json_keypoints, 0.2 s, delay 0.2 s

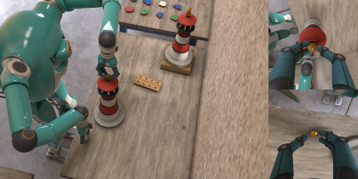R 333 -277 49, 0 0 -100, -18 98 0, 30, tips 0 -24 145, 12 23 146, -12 23 147. L 412 -99 359, -1 -2 -100, 96 -27 0, 17, tips 0 17 145, 12 -17 146, -12 -16 147. Base. Camera 683 -942 1504, -10 57 -82, 97 23 4
{"right": {"points": [332.7, -276.7, 168.5, 337.1, -301.5, 48.6, 328.3, -252.7, 48.4], "thumb": [0.0, -23.8, 145.3], "index": [11.5, 22.7, 146.5], "middle": [-11.5, 23.0, 146.7]}, "left": {"points": [412.8, -97.0, 479.0, 429.6, -104.3, 359.0, 394.3, -94.5, 359.0], "thumb": [0.0, 17.3, 145.4], "index": [11.5, -16.8, 146.4], "middle": [-11.5, -16.1, 146.6]}, "base": [0.0, 0.0, 0.000]}

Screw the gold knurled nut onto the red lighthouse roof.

{"right": {"points": [332.8, -276.7, 168.4, 337.1, -301.4, 48.4, 328.4, -252.8, 48.3], "thumb": [0.0, -23.9, 145.2], "index": [11.5, 22.8, 146.4], "middle": [-11.5, 23.1, 146.7]}, "left": {"points": [411.3, -98.6, 478.9, 414.9, -110.6, 359.0, 406.0, -90.7, 358.7], "thumb": [0.0, 6.0, 140.9], "index": [11.5, -6.9, 142.8], "middle": [-11.5, -6.9, 143.5]}, "base": [0.1, 0.0, 0.000]}
